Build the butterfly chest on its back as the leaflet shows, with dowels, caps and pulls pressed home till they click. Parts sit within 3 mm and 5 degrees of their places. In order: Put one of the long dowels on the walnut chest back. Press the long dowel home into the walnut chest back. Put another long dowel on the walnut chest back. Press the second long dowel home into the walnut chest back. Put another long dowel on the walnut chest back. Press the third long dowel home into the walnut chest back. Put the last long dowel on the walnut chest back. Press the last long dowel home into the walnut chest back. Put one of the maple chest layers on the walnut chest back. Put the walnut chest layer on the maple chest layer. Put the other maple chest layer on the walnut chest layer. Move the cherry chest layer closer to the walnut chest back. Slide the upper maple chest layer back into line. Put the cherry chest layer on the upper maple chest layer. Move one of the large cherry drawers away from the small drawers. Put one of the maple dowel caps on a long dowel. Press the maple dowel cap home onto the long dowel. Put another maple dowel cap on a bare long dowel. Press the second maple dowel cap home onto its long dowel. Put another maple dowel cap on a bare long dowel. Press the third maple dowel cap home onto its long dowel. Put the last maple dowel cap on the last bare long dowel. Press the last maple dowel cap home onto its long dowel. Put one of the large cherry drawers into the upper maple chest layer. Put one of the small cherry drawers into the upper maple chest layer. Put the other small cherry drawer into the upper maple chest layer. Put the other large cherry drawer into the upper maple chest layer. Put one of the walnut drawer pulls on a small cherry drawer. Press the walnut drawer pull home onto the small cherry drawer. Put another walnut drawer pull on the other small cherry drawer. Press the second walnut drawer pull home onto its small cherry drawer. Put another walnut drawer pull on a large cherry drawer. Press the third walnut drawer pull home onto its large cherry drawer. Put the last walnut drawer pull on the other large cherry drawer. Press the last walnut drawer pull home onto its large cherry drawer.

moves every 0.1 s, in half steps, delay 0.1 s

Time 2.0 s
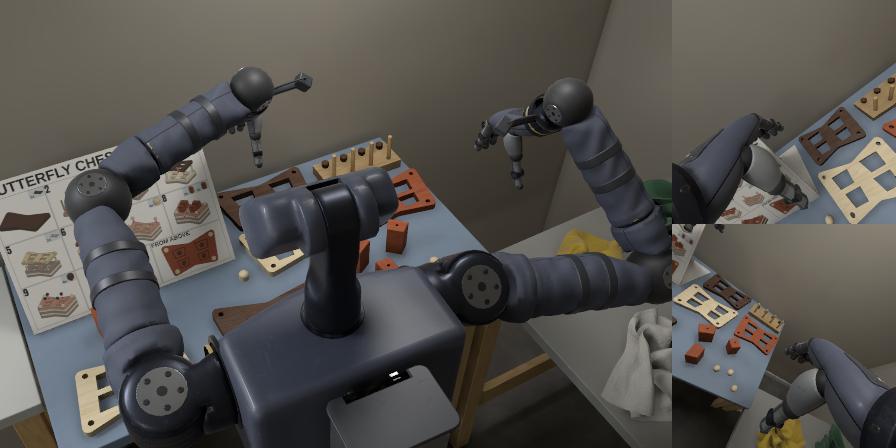C545 R573713501500600500456500590096t515488623i521606624m504606625r487607622l472604602e627720441 L457724527500600500544500410096t515512623i521394624m504394625r487393622l472396602e412687446

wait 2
L506502499499500494500
L514508498500498488500
L524512498499496480500e496510501
L536516496497496470500e496508501
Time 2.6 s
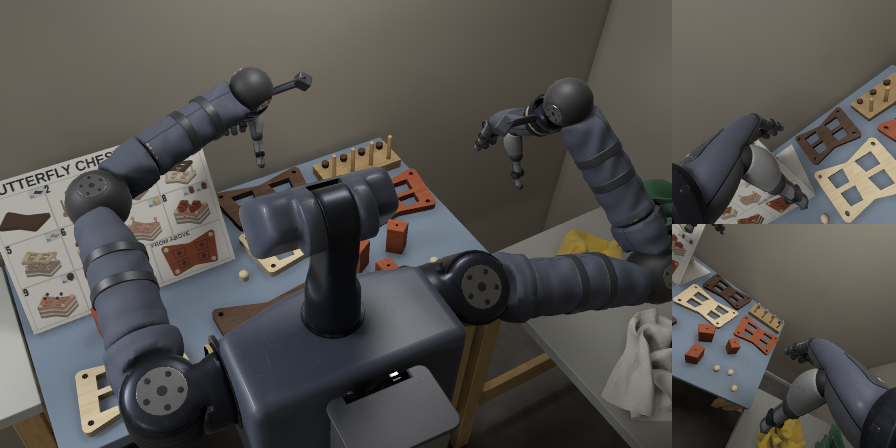C545 R573713501500600500456500590096t515488623i521606624m504606625r487607622l472604602e627720441 L459725527506600500544497410096t515512623i521394624m504394625r487393622l472396602e412688446

L546516494493494461500e492516499
L553516491492490453500e490522500
L561512490491486445500e490526502
L569508489488484437500e488530500
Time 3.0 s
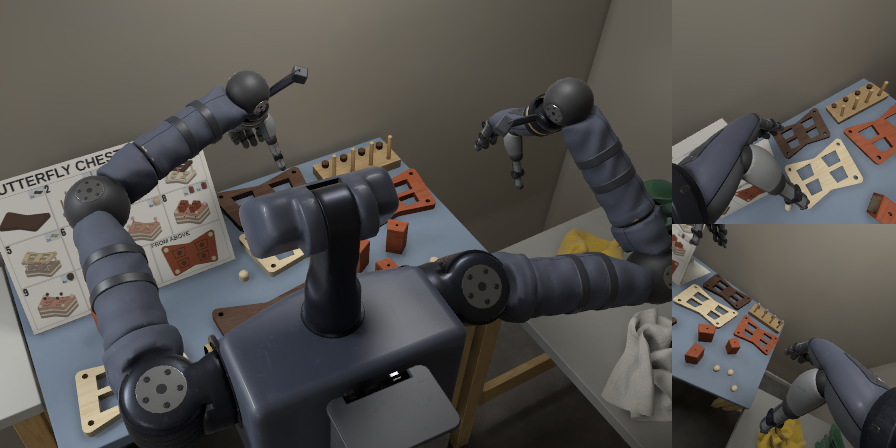C545 R573713501500600500456500590096t515488623i521606624m504606625r487607622l472604602e627720441 L471728525536593497546479414096t515512623i521394624m504394625r487393622l472396602e410692446

L573496488482480430500e485532496
L573484486477476423500e486538498
L571470488470472416500e483542495
L563458492463468409500e483542495
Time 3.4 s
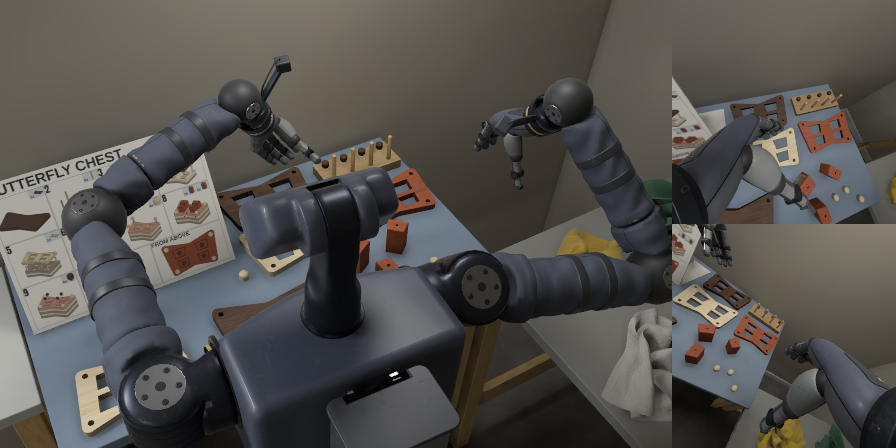C545 R573713501500600500456500590096t515488623i521606624m504606625r487607622l472604602e627720441 L488725523580560495538443427096t515512623i521394624m504394625r487393622l472396602e407700446

L552444495456464404500e483550493
L535432502447462401500e482554491
L516426512439462399500e484552490
L500422522432464396500e486548488
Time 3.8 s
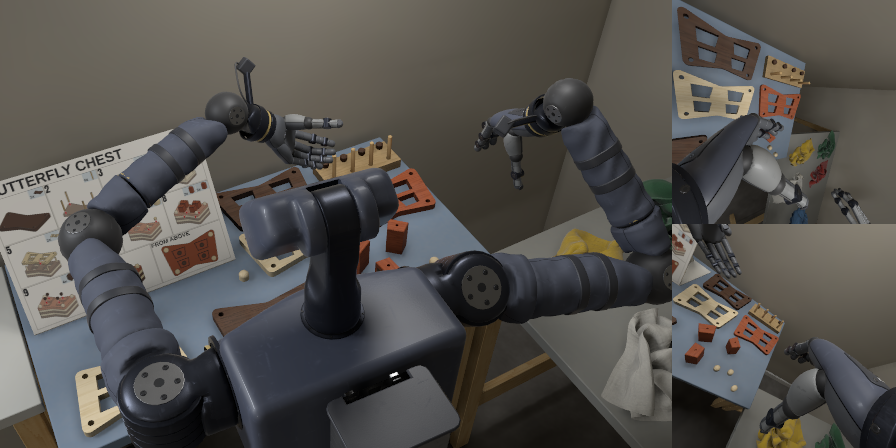C545 R573713501500600500456500590096t515488623i521606624m504606625r487607622l472604602e627720441 L499710523599493511498408460096t515512623i521394624m504394625r487393622l472396602e404710444

L485430529424468397500e490548489
L475442533418472398500e495542493
L476460536415476403500e501540496
L478478538414482407500e508534501
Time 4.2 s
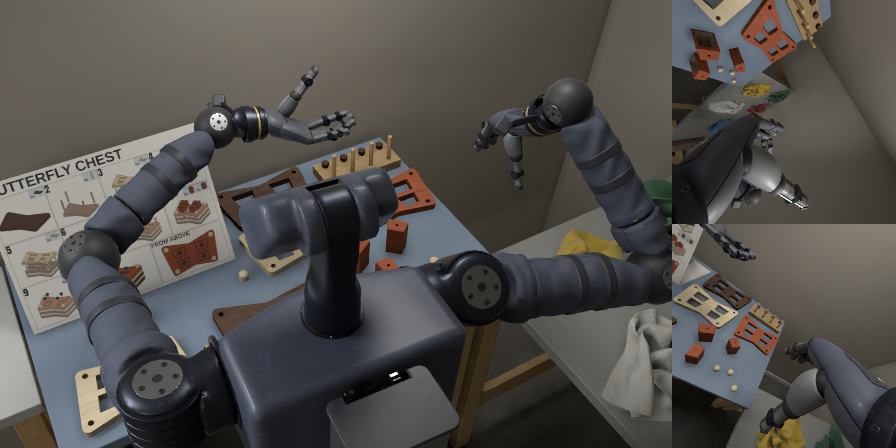C545 R573713501500600500456500590096t515488623i521606624m504606625r487607622l472604602e627720441 L494694531566446553434425505096t515512623i521394624m504394625r487393622l472396602e403719443

L484498537410486410500e510530500
L490518538406488412500e512524502
L494538537405490414500e515522504
L495556533403490417500
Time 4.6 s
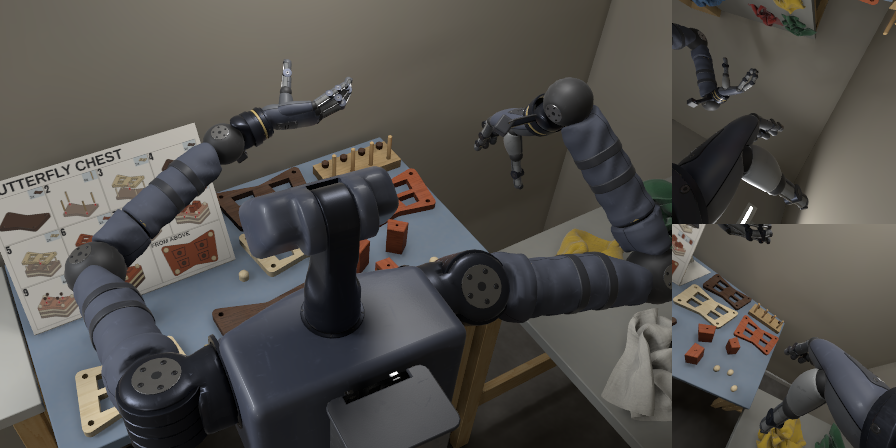C545 R573713501500600500456500590096t515488623i521606624m504606625r487607622l472604602e627720441 L490695541525467591403494525096t515512623i521394624m504394625r487393622l472396602e405724443

L497564531401486419500
L499558529402482421500
L498546525409476428500
L501528518419474440500e533500517
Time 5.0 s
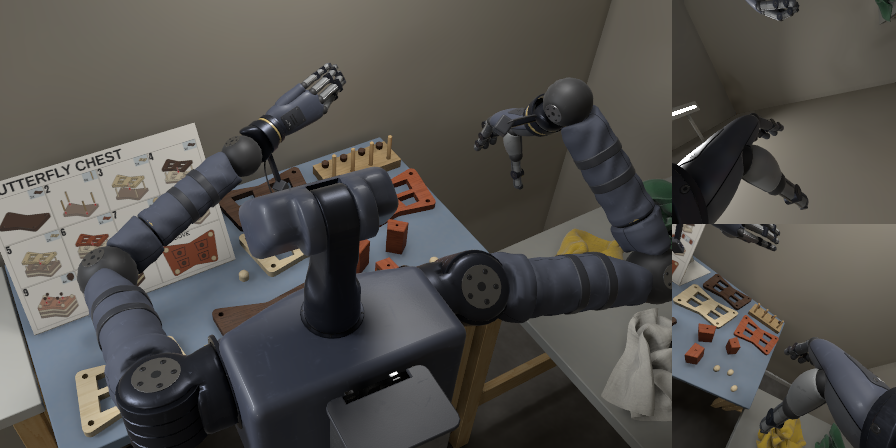C545 R573713501500600500456500590096t515488623i521606624m504606625r487607622l472604602e627720441 L488711548512528595420559493096t515512623i521394624m504394625r487393622l472396602e410726445

L504516510429474451500e535494518
L506512499434476458500e534486519
L508514488436476466500e529476517
L505520479437476472500e523468516
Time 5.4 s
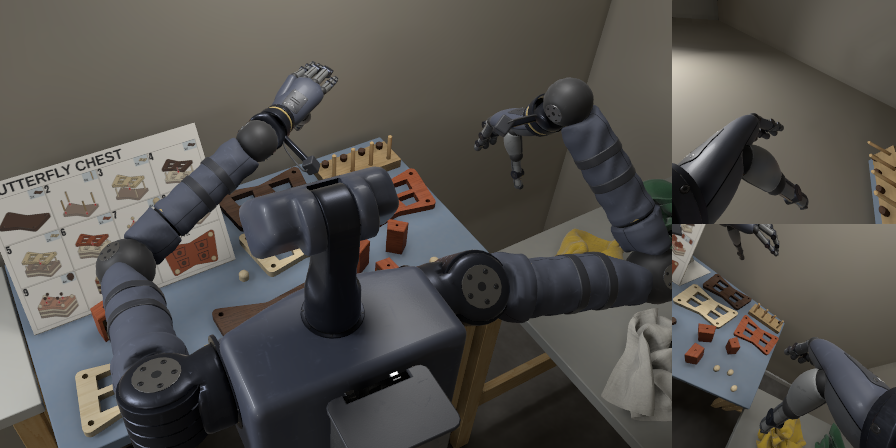C545 R573713501500600500456500590096t515488623i521606624m504606625r487607622l472604602e627720441 L489716549514569571450566445096t515512623i521394624m504394625r487393622l472396602e417724449

L493524471438474480500e510454513
L478530467439468488500e499440508
L456528467444460493500e491424506
Re499506504 L438522470453454498500e484422499
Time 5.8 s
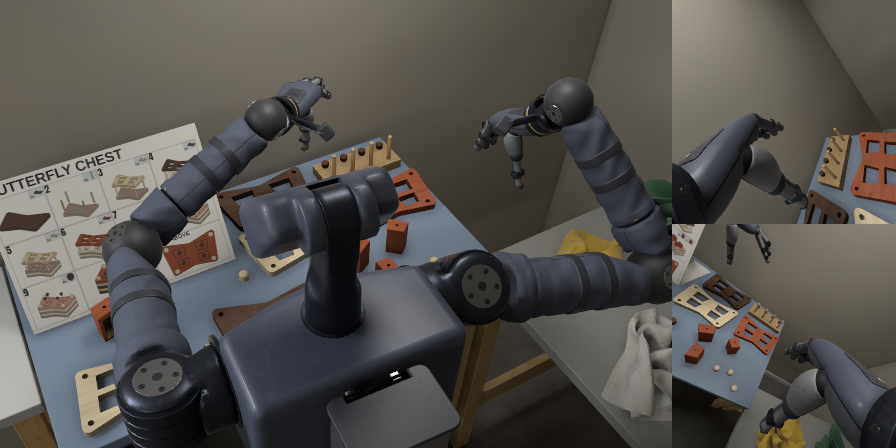C545 R573713501500600500456500590096t515488623i521606624m504606625r487607622l472604602e627720442 L487723541513592536474538412096t515512623i521394624m504394625r487393622l472396602e417712450

L430514471462450500500e487426496
L430506471468452501500e486432490
Re501498496 L433502473474454502500e490440489
L437496476478456504500e494446489
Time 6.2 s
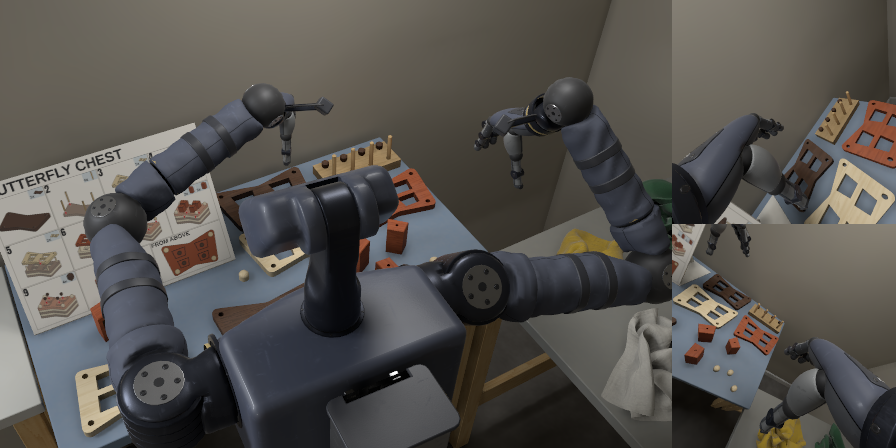C545 R573713501500600500456500590096t515488623i521606624m504606625r487607622l472604602e627720442 L472726534505599513508512401096t515512623i521394624m504394625r487393622l472396602e413698449

L443492477484460503500e497454492
L452492480488466502500e497466492
L461490482490474504500e499472494
L469492487492480503500e499474492
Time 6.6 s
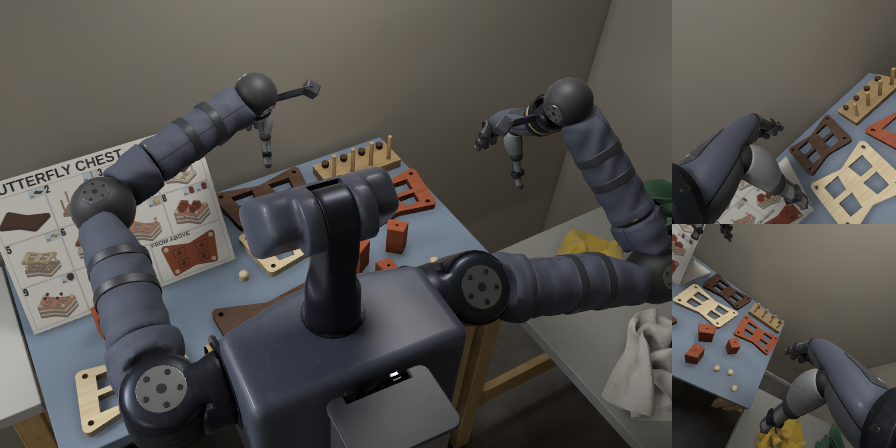C545 R573713501500600500456500590096t515488623i521606624m504606625r487607622l472604602e627720442 L460725529501600503536502407096t515512623i521394624m504394625r487393622l472396602e412690447

L480494491496486501500
L491496495498492500500
hold
L500500500
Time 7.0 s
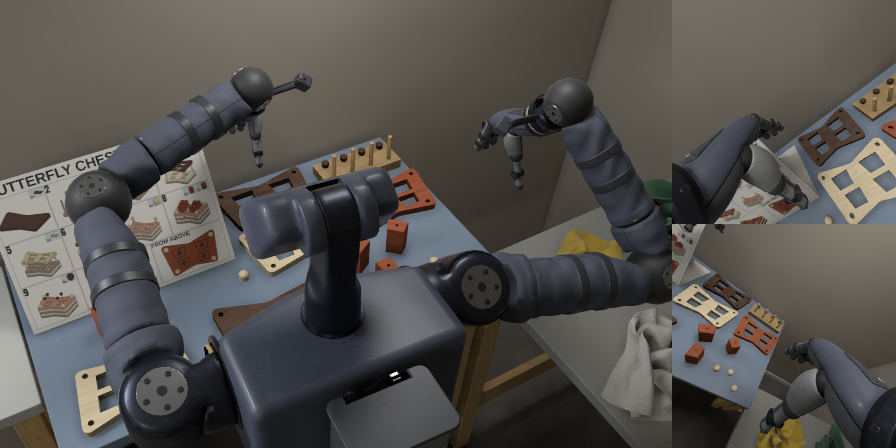C545 R573713501500600500456500590096t515488623i521606624m504606625r487607622l472604602e627720442 L457724527500600500544500410096t515512623i521394624m504394625r487393622l472396602e412687446

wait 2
B500500501
B500500506
B500500515
B500500525
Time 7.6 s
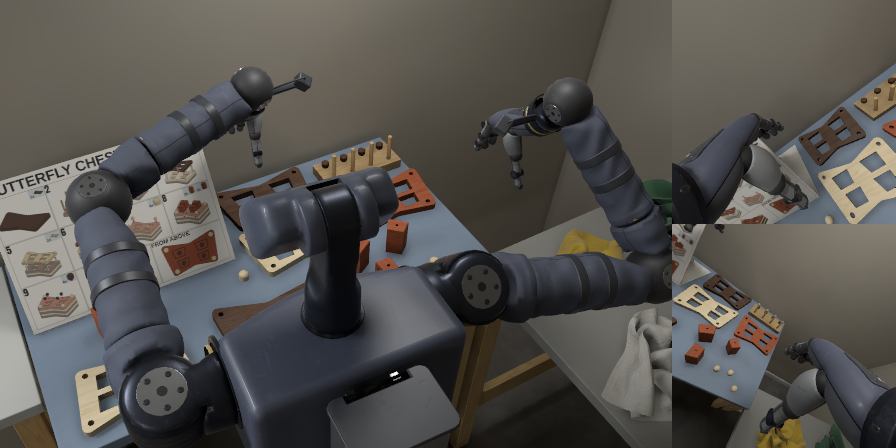C545 R572713502500600500455500590096t515488623i521606624m504606625r487607622l472604602e626720444 L455724527500600500545500411096t515512623i521394624m504394625r487393622l472396602e411687444

L496500499 B500500533
R496498499 B500500541
R496498499 L496500499 B500500548
B500500555
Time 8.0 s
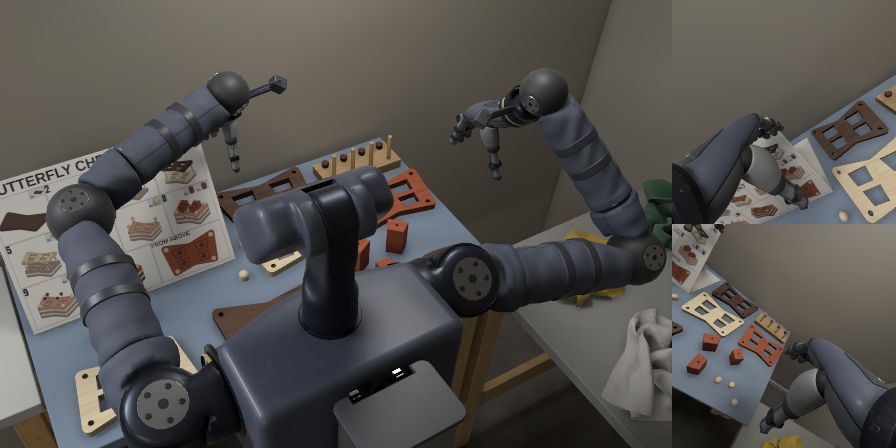C545 R559713509500600500446500584096t515488623i521606624m504606625r487607622l472604602e617720458 L440724521500600500554500416096t515512623i521394624m504394625r487393622l472396602e404687433

R498500500 B500500561
B500500567
L498500498 B500500572
B500500577
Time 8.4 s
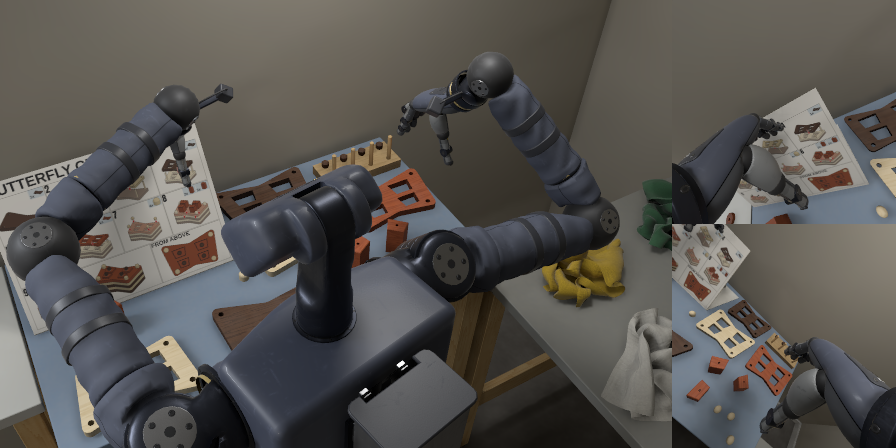C545 R534713517500600500431500573096t515488623i521606624m504606625r487607622l472604602e600720479 L415724506500600500569500427096t515512623i521394624m504394625r487393622l472396602e396687412

B500500580
R498500498 L500498498 B500500582
B500500582
B500500583
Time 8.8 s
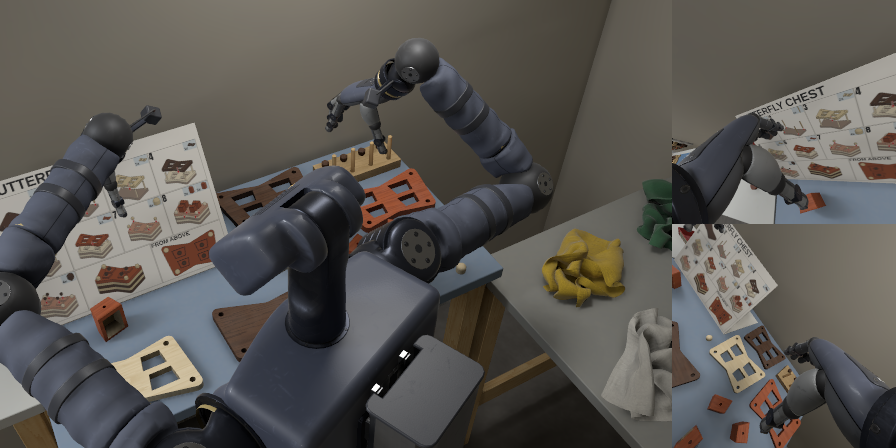C545 R500713520500600500416500554096t515488623i521606624m504606625r487607622l472604602e574720499 L388724481500600500584500446096t515512623i521394624m504394625r487393622l472396602e392687385

B500500583
B500500582
B500500579
B500500575
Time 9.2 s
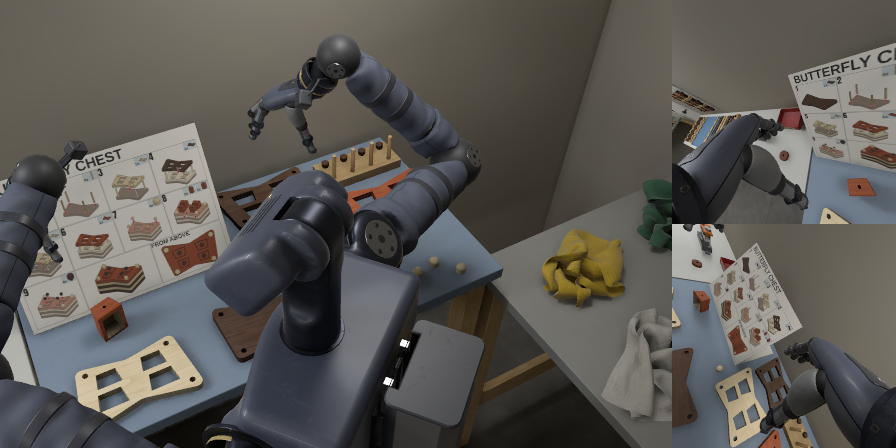C545 R467713515500600500405500532096t515488623i521606624m504606625r487607622l472604602e544720512 L367724449501600500595500468096t515512623i521394624m504394625r487393622l472396602e395687357

R502498500 B500500570
L502500500 B500500565
B500500560
B500500553
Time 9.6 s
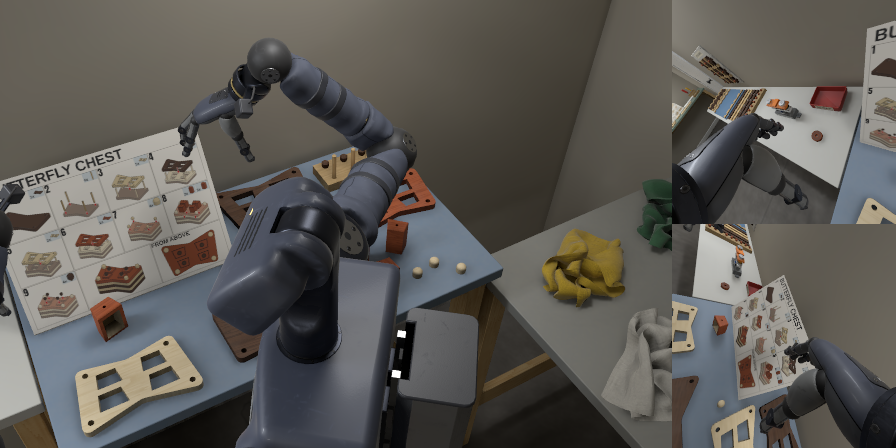C545 R440713504500600500401500512096t515488623i521606624m504606625r487607622l472604602e517720518 L356724420500600500599500488096t515512623i521394624m504394625r487393622l472396602e402687336

B500500546
R502500502 L502500502 B500500538
B500500530
B500500521
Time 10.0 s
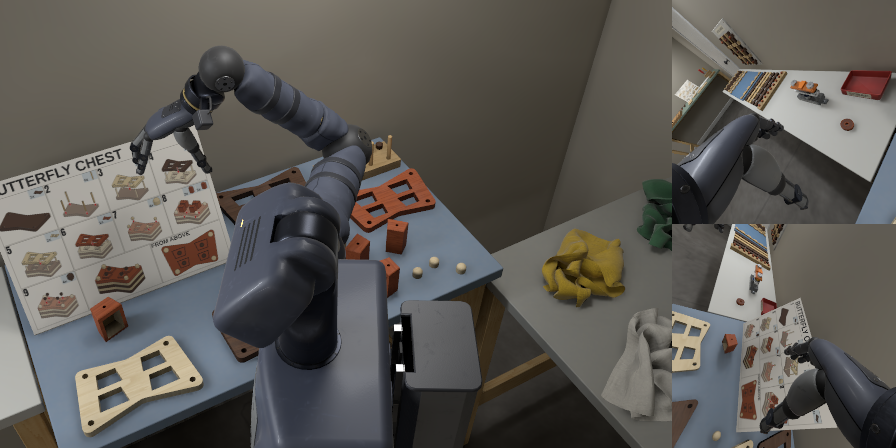C545 R425713495500600500400500499096t515488623i521606624m504606625r487607622l472604602e501720518 L353724400500600500600500501096t515512623i521394624m504394625r487393622l472396602e408687324

R502500502 L500498502 B500500512
R502500502 L501498504 B498500505
R502500502 B491500500
B478500499
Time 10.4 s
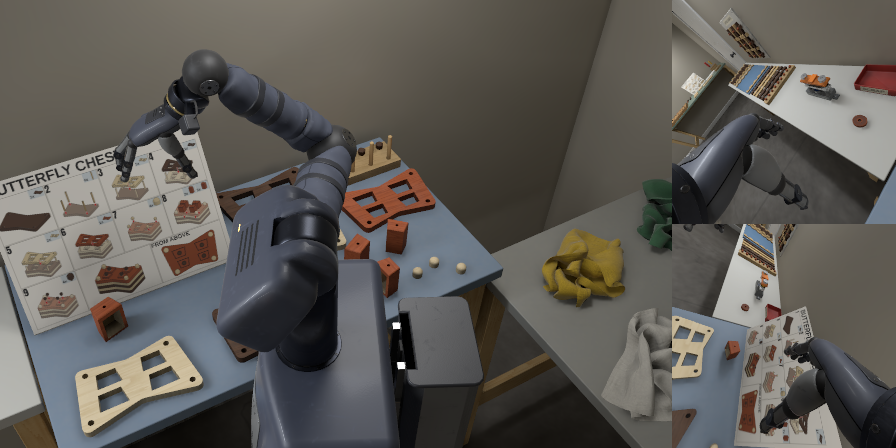C545 R422713492500600500400500495096t515488623i521606624m504606625r487607622l472604602e499720518 L352724395501600500600499505096t515512623i521394624m504394625r487393622l472396602e411687323

B464500499
B452500499
B444500499
B439500499
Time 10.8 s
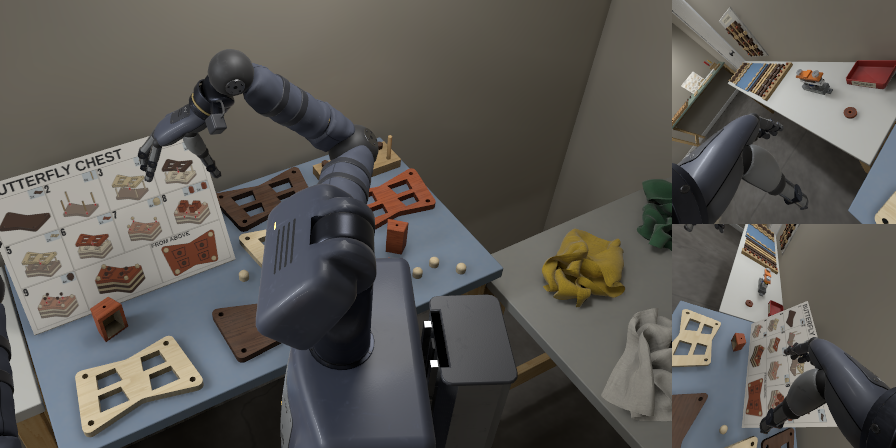C545 R439713493500600500400500496096t515488623i521606624m504606625r487607622l472604602e518720519 L369724397501600500600499504096t515512623i521394624m504394625r487393622l472396602e430687324

B439500500
B442500500
B449500500
B459500500
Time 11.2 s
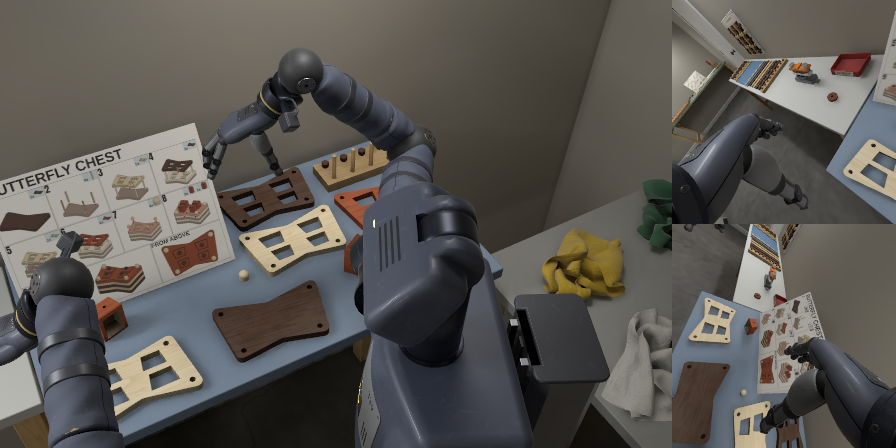C545 R465713494500600500400500496096t515488623i521606624m504606625r487607622l472604602e544720520 L395724398500600500600500504096t515512623i521394624m504394625r487393622l472396602e454687325

B471500500
B485500500
B496500497
B501500490
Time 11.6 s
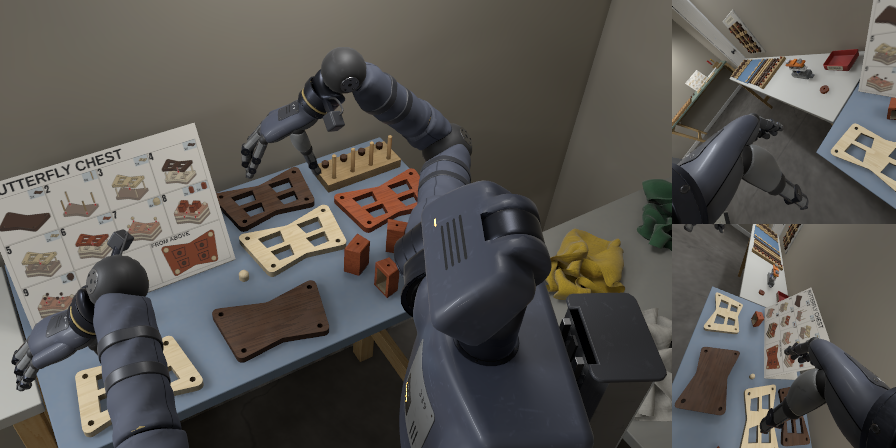C545 R477713495500600500400500496096t515488623i521606624m504606625r487607622l472604602e552720520 L407723398500600500600500504096t515512623i521394624m504394625r487393622l472396602e462687325

B501500480
R504500501 B500500470
L507496505 B500500460
R507498503 B500500452
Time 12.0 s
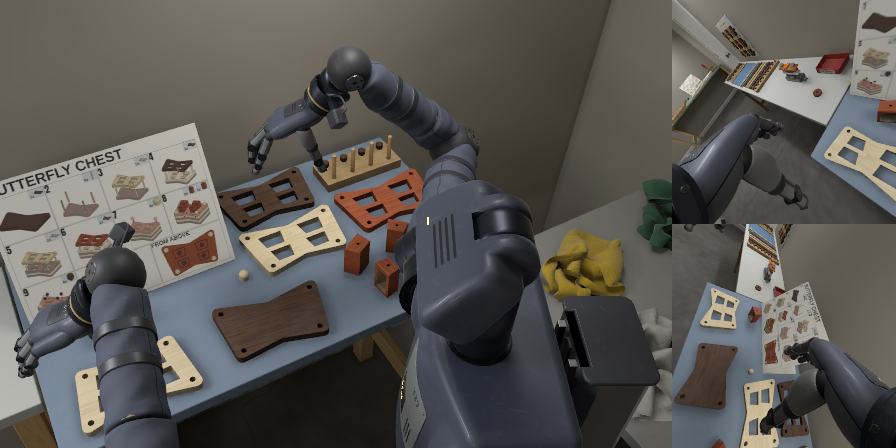C545 R483713500500600500400500502096t515488623i521606624m504606625r487607622l472604602e563720520 L406724408501600500600500498096t515512623i521394624m504394625r487393622l472396602e458687333

B500500444
R498500500 L498502500 B500500438
B500500431
B500500427
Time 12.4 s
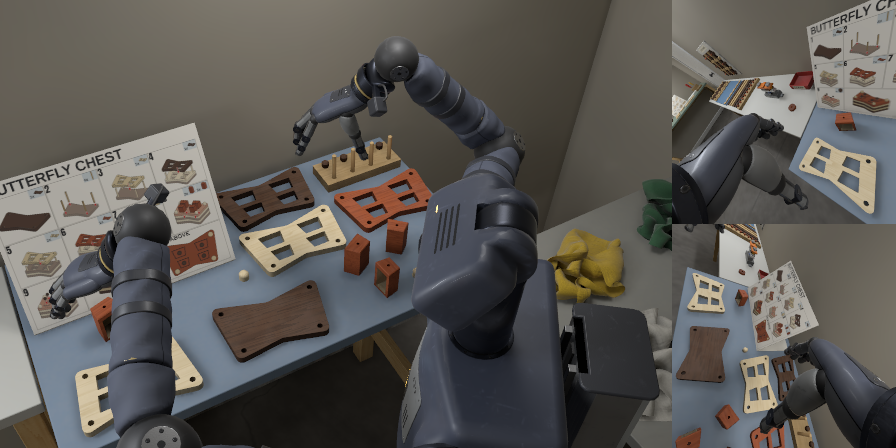C545 R504713511500600500402500520096t515488623i521606624m504606625r487607622l472604602e588720517 L413724434501600500598499480096t515512623i521394624m504394625r487393622l472396602e450687353

R504500501 L504498501 B500500423
B500500420
B500500418
L500500500500502500500 B500500418
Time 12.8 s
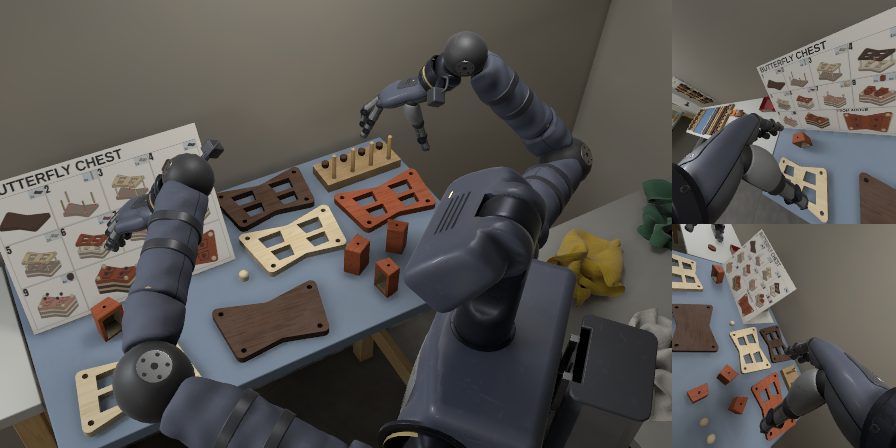C545 R535713521500600500409500542096t515488623i521606624m504606625r487607622l472604602e618720506 L429724467500600500591500458096t515512623i521394624m504394625r487393622l472396602e446687379

B500500420
B500500422
B500500426
B500500430
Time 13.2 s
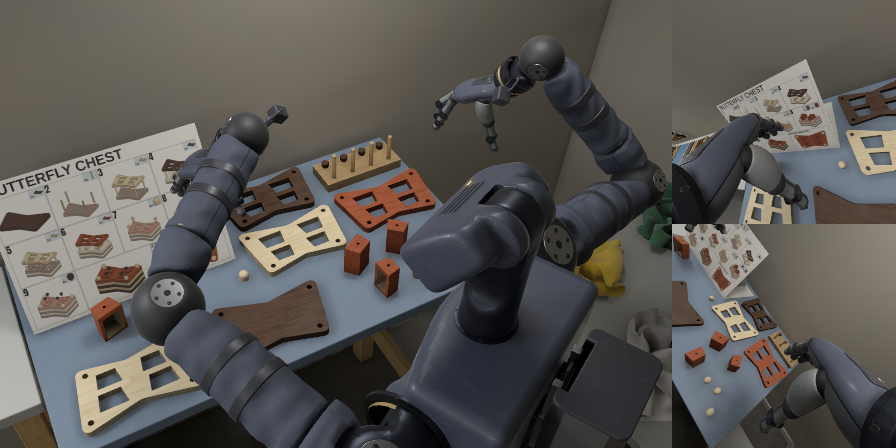C545 R568713522500600500422500562096t515488623i521606624m504606625r487607622l472604602e645720488 L452724495500600500578499437096t515512623i521394624m504394625r487393622l472396602e448687405

B500500436
L498500498 B500500443
B500500451
R498500498 L497500496 B500500460
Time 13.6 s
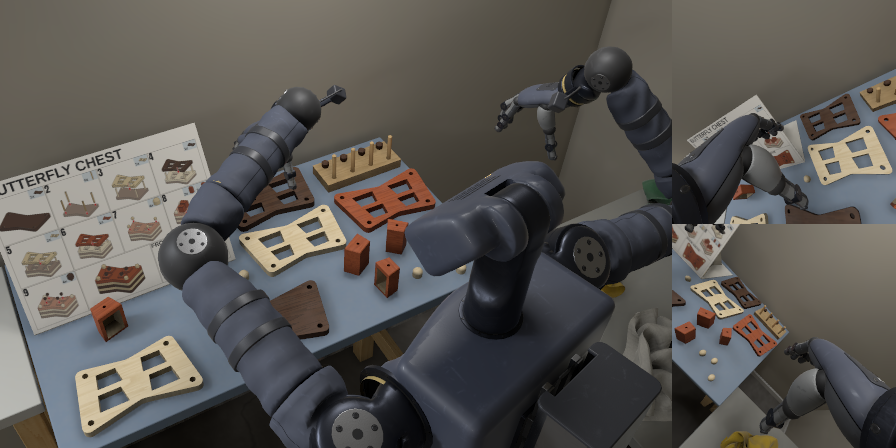C545 R594713517500600500435500576096t515488623i521606624m504606625r487607622l472604602e662720472 L475724513500600500565500424096t515512623i521394624m504394625r487393622l472396602e453687424

L495500497500498500500 B500500468
R496498499 B500500478
B500500488
R496500501 L498498498
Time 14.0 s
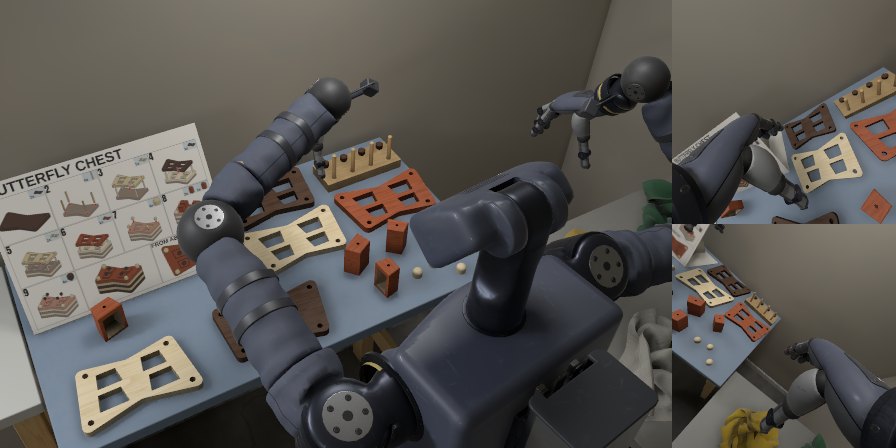C545 R605713514500600500441500581096t515488623i521606624m504606625r487607622l472604602e668720464 L486724519500600500559500419096t515512623i521394624m504394625r487393622l472396602e456687432

hold
L498500498
hold
hold
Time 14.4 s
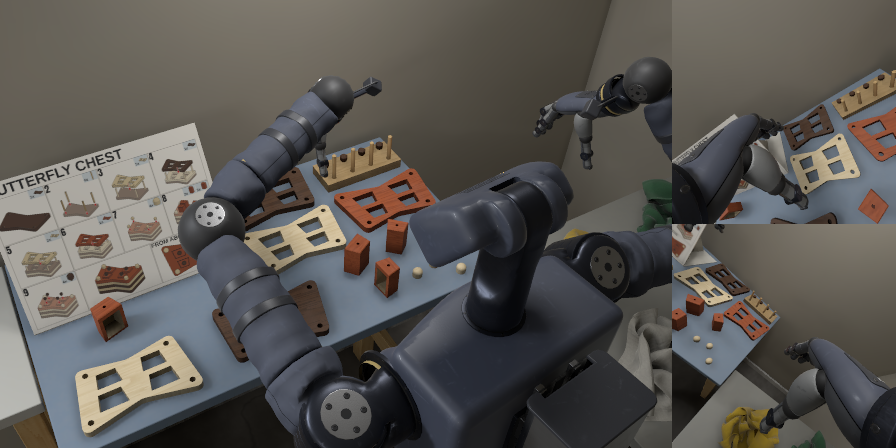C545 R604713514500600500442500581096t515488623i521606624m504606625r487607622l472604602e668720464 L485724519500600500559500419096t515512623i521394624m504394625r487393622l472396602e456687431

hold
R500504500 L500504500
R500516500e500516500 L500516500e500516500
R500532498e500534500 L500532498e500534500
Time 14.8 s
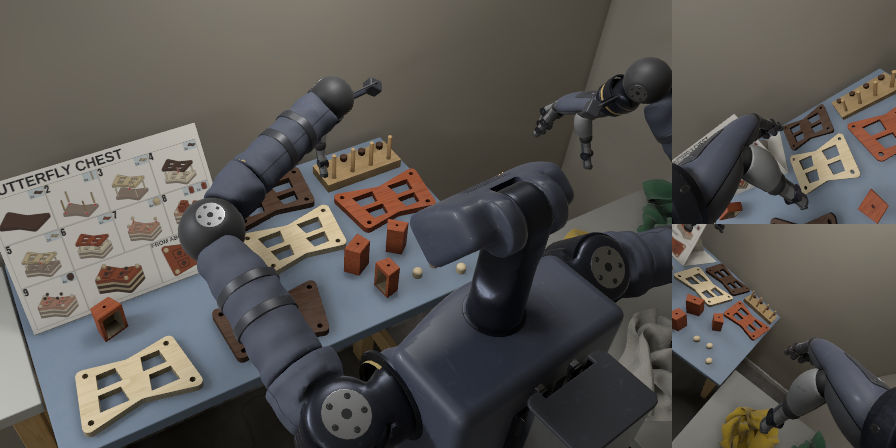C545 R605714514500600500442500581096t515488623i521606624m504606625r487607622l472604602e668721464 L485725519500600500559500419096t515512623i521394624m504394625r487393622l472396602e456689431

R500542500e500544502 L500542500e500544500
R498540500e498542502 L500540500e500542500
R498528500e498530502 L500530500e500530500
hold
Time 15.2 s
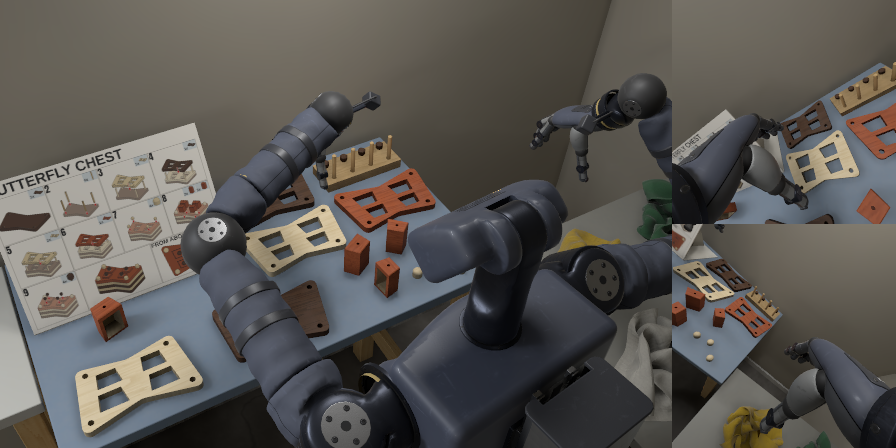C545 R604722514500600500442500581096t515488623i521606624m504606625r487607622l472604602e668730464 L486733519500600499559499419096t515512623i521394624m504394625r487393622l472396602e456697431

hold
hold
hold
R500502500
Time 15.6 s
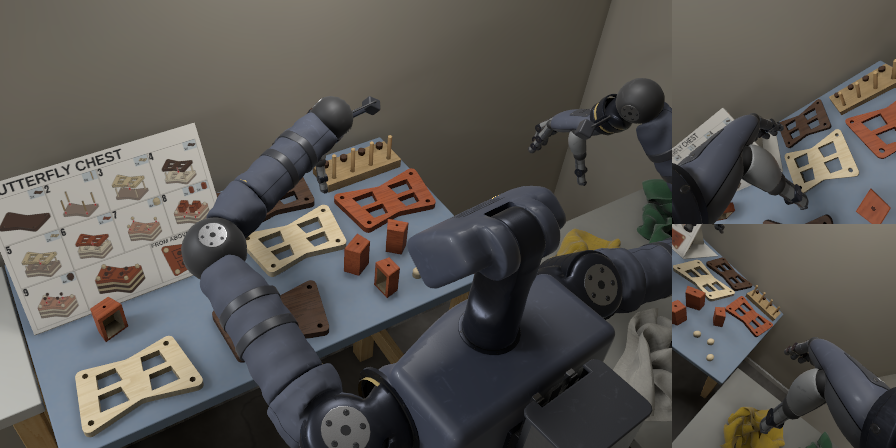C545 R604723514500600500442500581096t515488623i521606624m504606625r487607622l472604602e668730464 L485734519500600500559500419096t515512623i521394624m504394625r487393622l472396602e456697431

hold
Ri499500500m500491500r500498500
Ri497500500m500470494r500475500l501490505
Ri495500500m501447474r501445484l504460505
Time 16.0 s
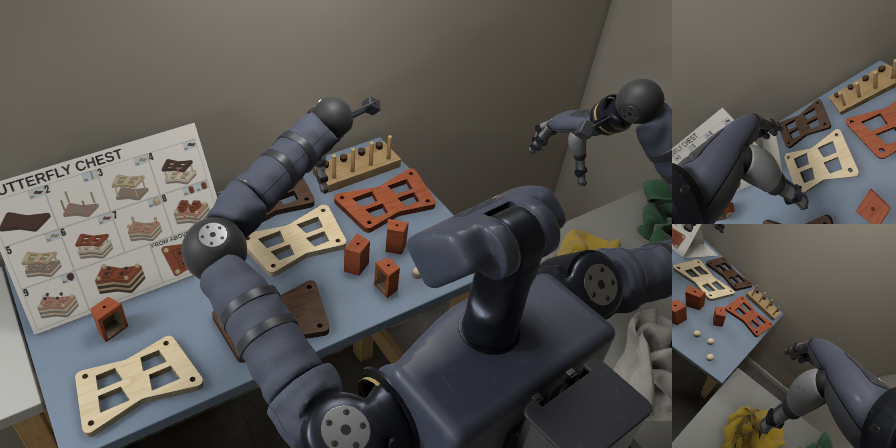C545 R604723514500600500442500581096t515488623i521606624m504600625r487605622l472604602e668730464 L485734519500600500559500419096t515512623i521394624m504394625r487393622l472396602e456697431

Ri495500500m502450454r502441458l507438483
Rm502471458r502463447l506449456
Rl503477457
Rm500499492l500498476
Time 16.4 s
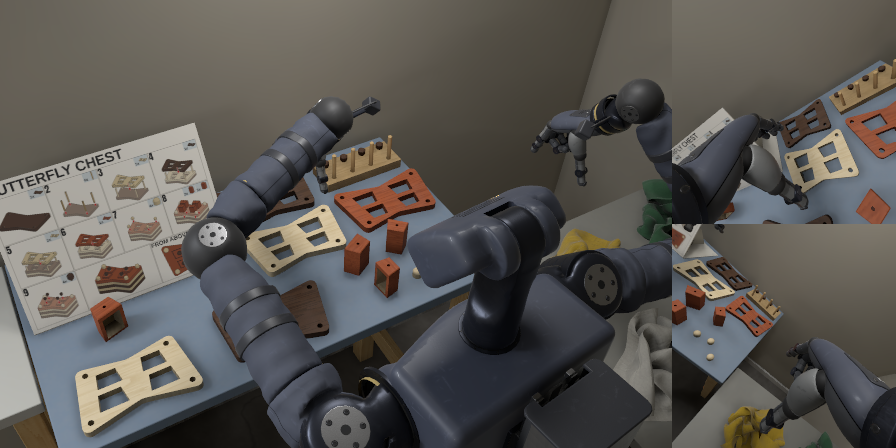C545 R604723514500600500442500581072t515488623i515605624m506544579r489540575l479538576e668730464 L485734519500600500559500419096t515512623i521394624m504394625r487393622l472396602e456697431

Rr501500496l500501491
R500500500m500500499
Rr500500499 L497496496
L489482484
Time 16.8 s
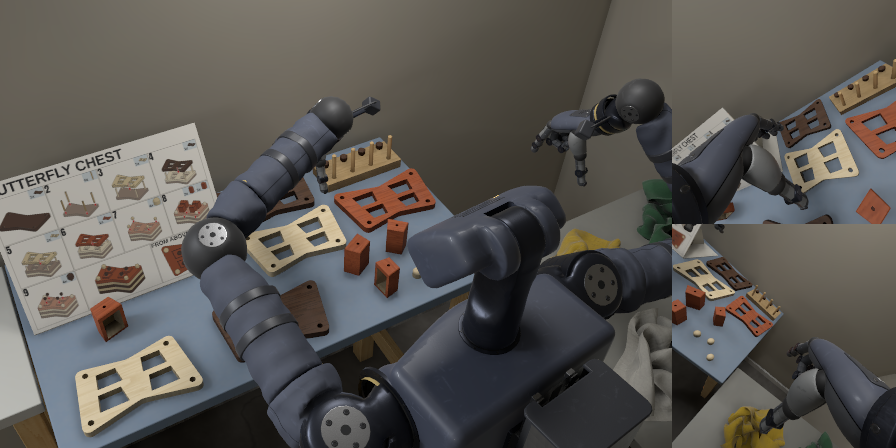C545 R604723514500600500441500581072t515488623i515605624m506544575r490540567l479539560e668730464 L485734519500600500559500419096t515512623i521394624m504394625r487393622l472396602e455697431

L476472465
L458472442500498500500
L445480424
L439488413500498500500e431496426
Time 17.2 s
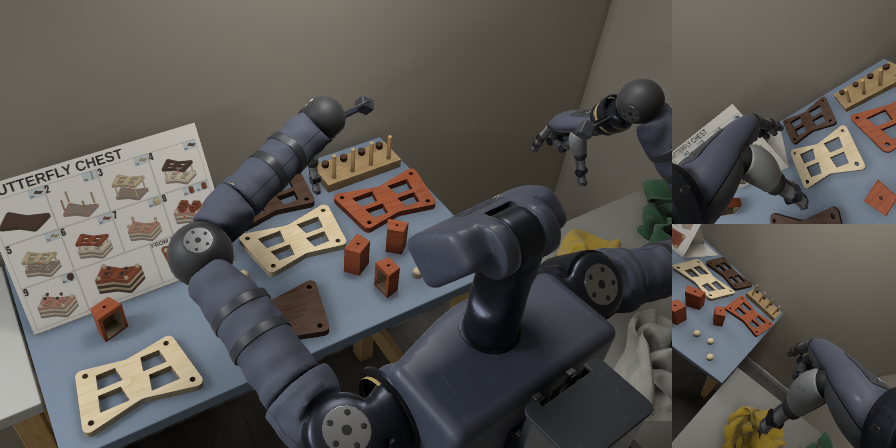C545 R605723514500600500442500581072t515488623i515605624m506544575r490540566l479539560e668730464 L479729510500600500559500419096t515512623i521394624m504394625r487393622l472396602e445696422

L437494411500498500500e434498420
L439498411498498500500e438504417
L439498411498498500500e444508416
L439500411498498498500e449510411
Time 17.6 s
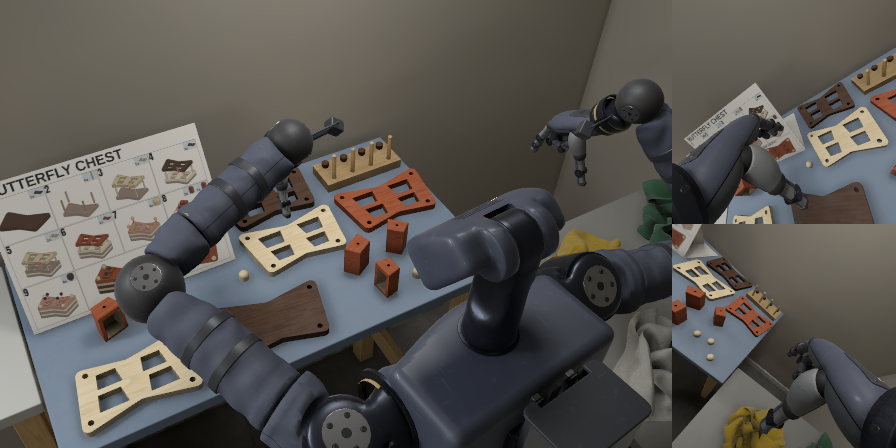C545 R604723514500600500441500581072t515488623i515605624m506544575r490540566l479539560e667730464 L466728491500600500560500420096t515512623i521394624m504394625r487393622l472396602e432696404

L437500411500498498500
L437498411500498500500
L439500411498496500500
L439500413
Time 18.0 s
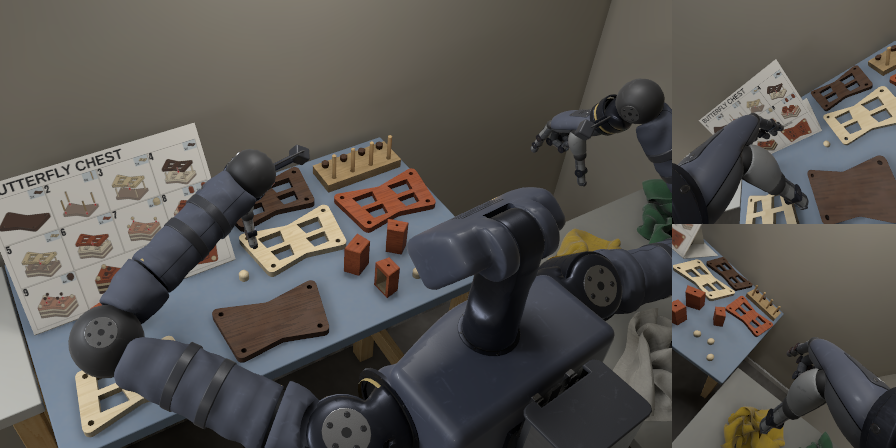C545 R604723514500600500441500581072t515488623i515605624m506544575r490540566l479539560e667730464 L452728471500600501562500421096t515512623i521394624m504394625r487393622l472396602e423700383

L439500413e483514397
L437500411498498500500
L437498411
L439500411500498500500
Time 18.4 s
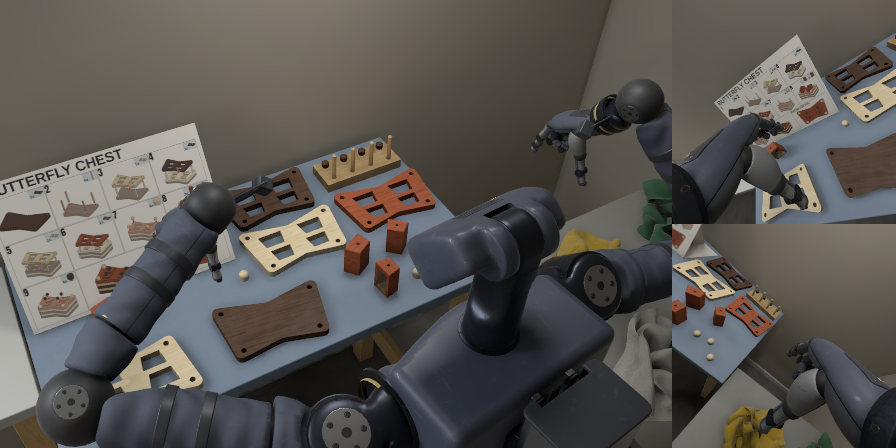C545 R604723514500600500441500581072t515488623i515605624m506544575r490540566l479539560e667730464 L439728452500600500563500422096t515512623i521394624m504394625r487393622l472396602e420704361

L439500413500498500500
L439500413
L437498411498498500500
L437500411498496500500
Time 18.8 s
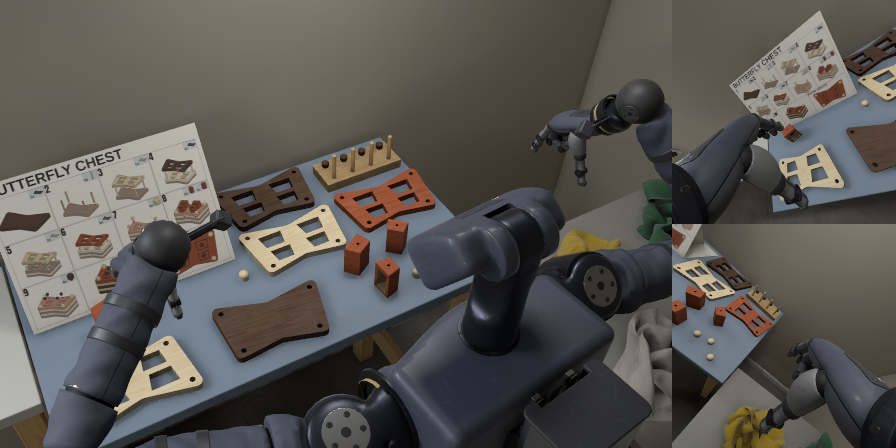C545 R604723514500600500441500581072t515488623i515605624m506544575r490540566l479539560e667730464 L425728433500600500564500423096t515512623i521394624m504394625r487393622l472396602e424710339

L437500411500496500500
L439500413
L441498414500498500500
L447500424
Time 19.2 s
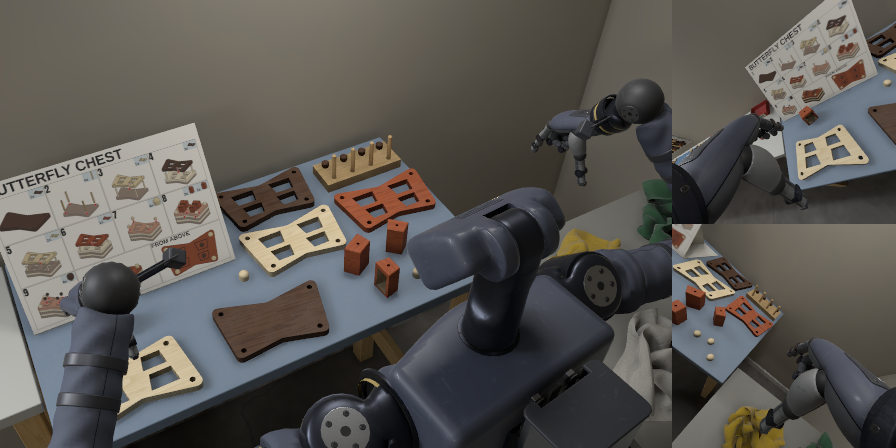C545 R604723514500600500441500581072t515488623i515605624m506544575r490540566l479539560e667730464 L412727414500600500565500424096t515512623i521394624m504394625r487393622l472396602e432715321

L458500440
L476500467
hold
hold
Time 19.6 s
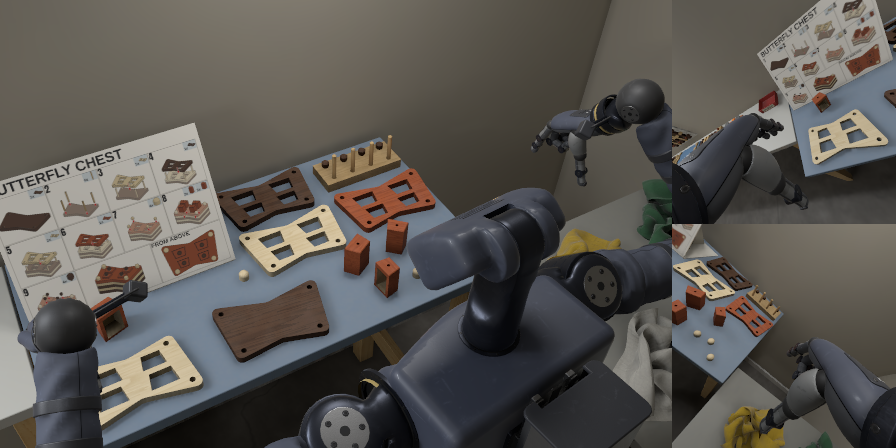C545 R604723514500600500442500581072t515488623i515605624m506544575r490540566l479539560e667730464 L405728404500600500566500425096t515512623i521394624m504394625r487393622l472396602e436716316

hold
L500500500500498500500
hold
hold
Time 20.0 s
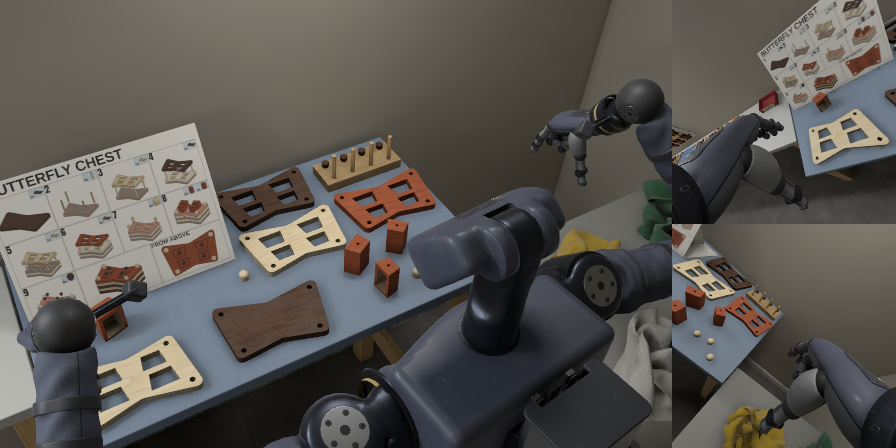C545 R604723514500600500442500581072t515488623i515605624m506544575r490540566l479539560e667730464 L405728404500600500566500425096t515512623i521394624m504394625r487393622l472396602e436716316

hold
R500500502
R501502504499500504500
R499502508497502507500
R500504512495502509500
